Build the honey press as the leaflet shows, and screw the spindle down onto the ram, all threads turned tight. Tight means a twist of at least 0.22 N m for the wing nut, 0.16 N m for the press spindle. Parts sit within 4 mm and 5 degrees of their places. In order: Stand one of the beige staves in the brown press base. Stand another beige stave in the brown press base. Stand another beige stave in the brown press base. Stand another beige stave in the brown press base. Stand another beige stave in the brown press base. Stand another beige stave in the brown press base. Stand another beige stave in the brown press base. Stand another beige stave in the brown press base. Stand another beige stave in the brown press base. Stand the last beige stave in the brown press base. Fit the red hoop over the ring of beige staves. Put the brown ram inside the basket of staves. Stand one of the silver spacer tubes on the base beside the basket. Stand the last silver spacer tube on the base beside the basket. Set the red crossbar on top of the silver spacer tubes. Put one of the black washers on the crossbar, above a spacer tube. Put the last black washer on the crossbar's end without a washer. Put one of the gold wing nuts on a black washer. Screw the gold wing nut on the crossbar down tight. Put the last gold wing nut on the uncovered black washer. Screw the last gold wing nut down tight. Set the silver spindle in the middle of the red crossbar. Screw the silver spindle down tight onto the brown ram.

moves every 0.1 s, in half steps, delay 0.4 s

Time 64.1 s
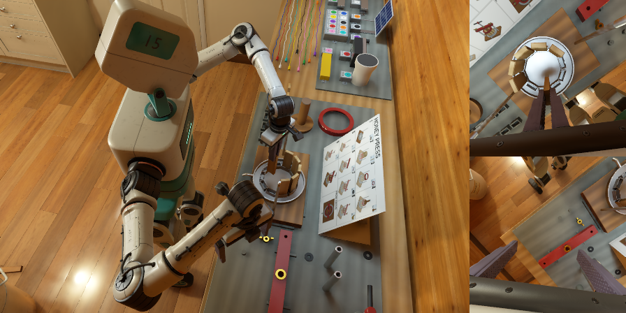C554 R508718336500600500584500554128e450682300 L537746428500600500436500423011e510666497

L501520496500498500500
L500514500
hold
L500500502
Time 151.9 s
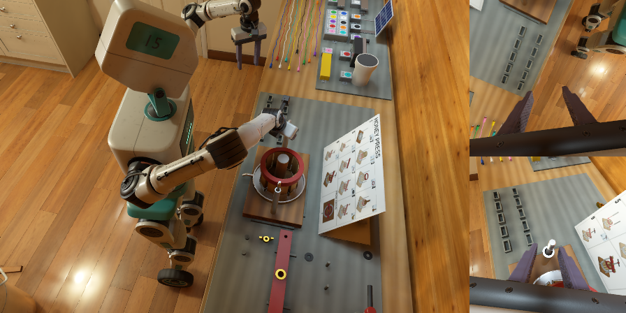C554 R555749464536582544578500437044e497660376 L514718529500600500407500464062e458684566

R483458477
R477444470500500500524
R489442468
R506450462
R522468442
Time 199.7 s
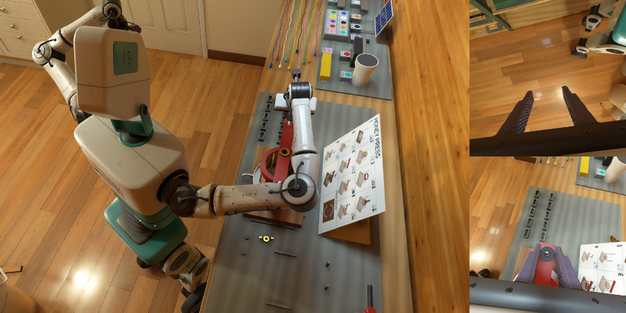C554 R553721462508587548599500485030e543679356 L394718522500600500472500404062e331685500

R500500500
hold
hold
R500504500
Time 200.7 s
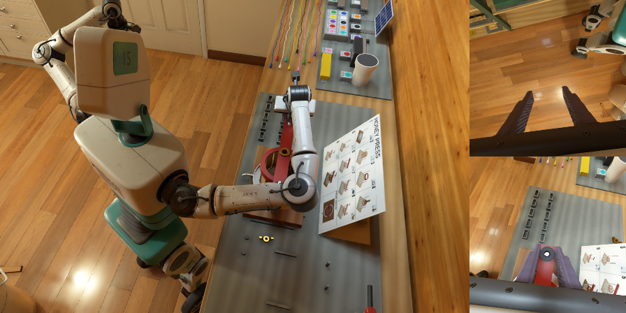C554 R554725464508587549599500485030e544680357 L394717522500600500472500404062e331685500

R500516500
R500510500
hold
hold
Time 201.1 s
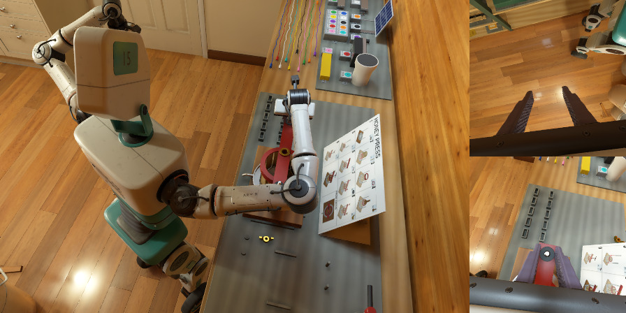C554 R554728464508587549599500485030e544682357 L394717522500600500472500404062e331685500

hold
hold
hold
R500486500
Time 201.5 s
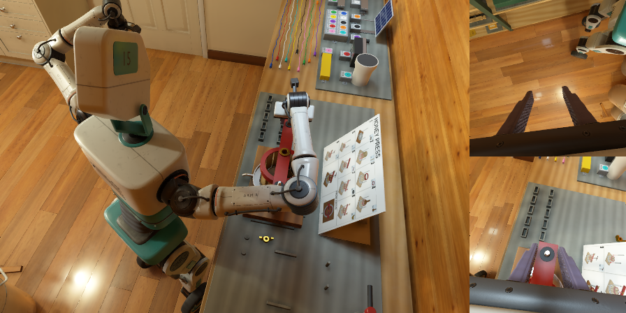C554 R554731464508587549599500485044e544683356 L394717522500600500472500404062e331685500

R500472500
R499456494
R498448482
R492452455
R487466425
R485476407
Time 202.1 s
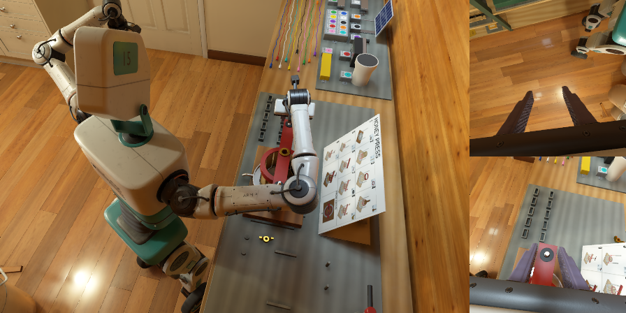C554 R554727464508587549599500485044e544682357 L394717522500600500472500404062e331685500

R483484399e482522412
R482490395
R482494393
R484498393
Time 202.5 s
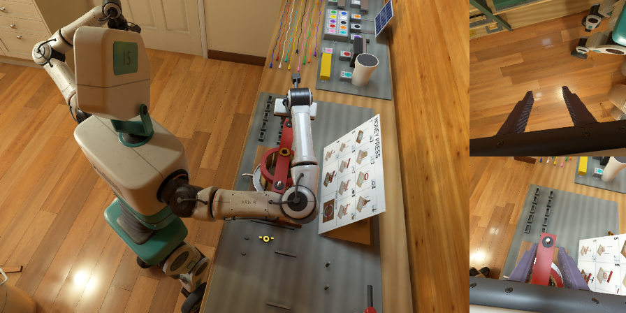C554 R552718451508587549599499484044e543681349 L394718522500600500472500404062e331685500

R484500395
R484504401
R484504413
R490506439
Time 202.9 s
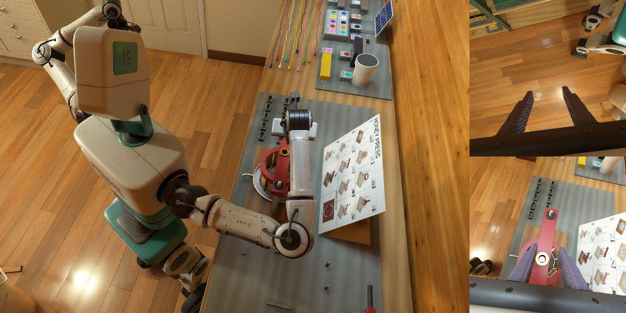C554 R548716428508586550599499484044e538688329 L394718522500600500472500404062e331685500

R494506462
R498504482
hold
R500500500
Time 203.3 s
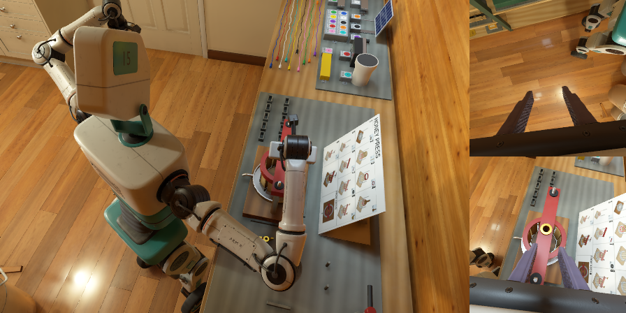C554 R545716410508586550599499484044e531700315 L394717522500600500472500404062e331685500

hold
hold
B501500503
B502500505
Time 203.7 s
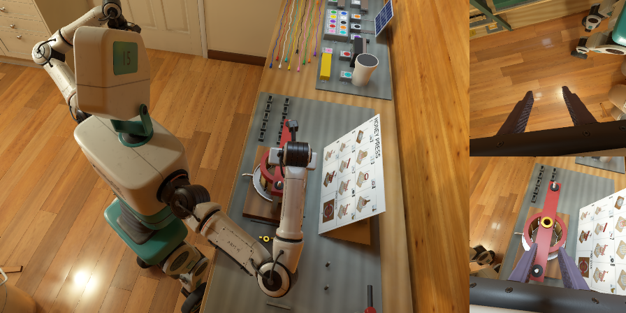C554 R545717404508587549599500485044e529703312 L394717522500600500472500404062e331685500

hold
B501500502
B501500502
B502500503
B503500505
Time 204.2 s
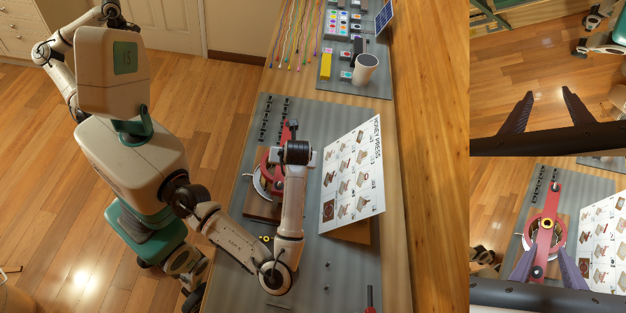C554 R545717406508587549599500485044e530703313 L394717522500600500472500404062e330684500

B503500507
B504500508
B505500509
B505500510
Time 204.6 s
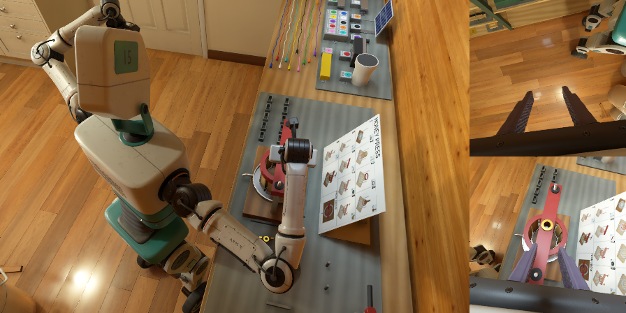C554 R545717407507587549599500486044e531703314 L393717522500600500473500404062e330684500

B505500511
B506500512
B507500514
B507500515
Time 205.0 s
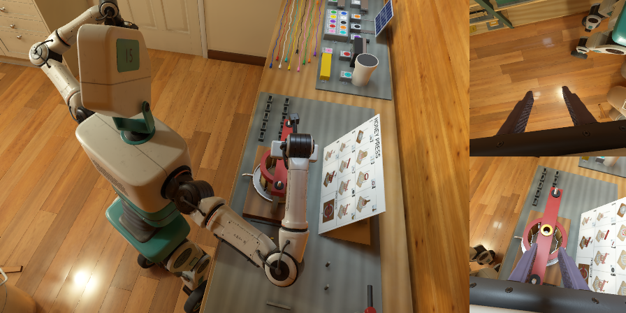C554 R546717412506587549599500489044e534703319 L391717523500600500476500403062e329685499

B508500515
B508500515
B508500516
B508500517
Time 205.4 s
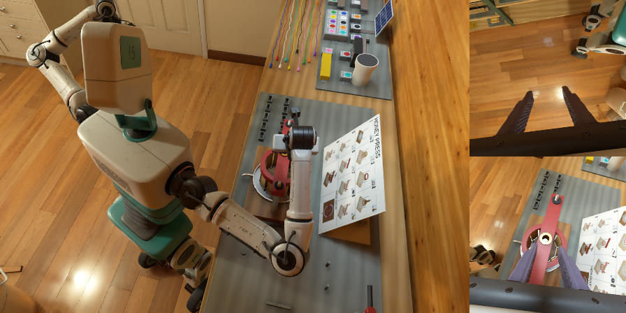C554 R547717418504587550600500492044e538703325 L388717524500600500479500402062e327685497

B508500517
B509501517
B509501517
B508500517
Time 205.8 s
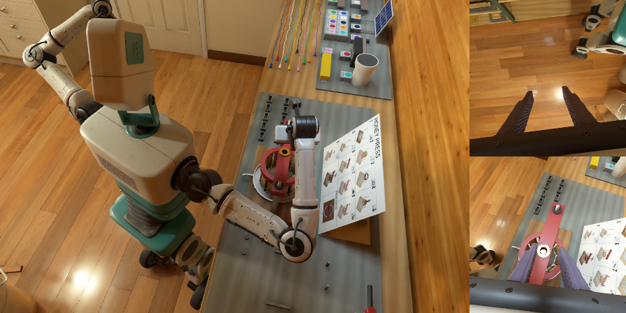C554 R548717427502587550600500497044e544703334 L384717525500600500484500401062e324685495

B508500517
B508500517
B508500516
B508500515
